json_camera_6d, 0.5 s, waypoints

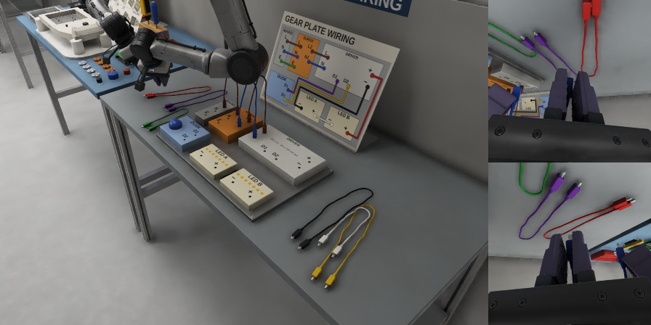R -281 -284 1312, 11 42 90, -98 -11 17, 11. L -359 -343 1391, 47 70 54, 3 -62 79, 11. Base. Camera 714, -1 -79 -62
{"right": {"position": [-0.281, -0.284, 1.312], "rotation": [-0.172, 0.900, -0.401, -0.979, -0.113, 0.168], "gripper": 0.011}, "left": {"position": [-0.359, -0.343, 1.391], "rotation": [-0.881, 0.356, 0.311, 0.028, -0.618, 0.785], "gripper": 0.011}, "base": [0.000, 0.000, 0.000]}

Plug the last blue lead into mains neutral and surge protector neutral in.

{"right": {"position": [-0.282, -0.284, 1.312], "rotation": [-0.174, 0.899, -0.402, -0.979, -0.113, 0.170], "gripper": 0.000}, "left": {"position": [-0.359, -0.343, 1.391], "rotation": [-0.886, 0.347, 0.307, 0.028, -0.622, 0.783], "gripper": 0.000}, "base": [0.000, -0.081, 0.000]}
